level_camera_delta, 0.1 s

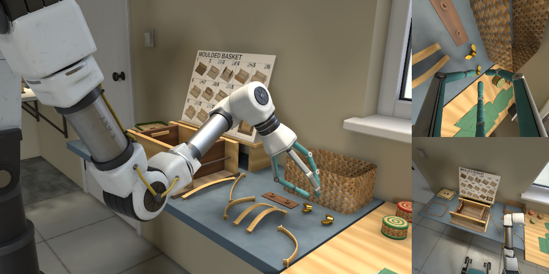R 278 400 858, 58 81 -1, 78 -56 -27, 27, tips 0 -20 200, 17 10 200, -17 10 200. Base. Camera 483, 0 28 96, 100 0 0

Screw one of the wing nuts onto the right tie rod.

R521528486509523504499t500500500i500500500m500500500 B500500500
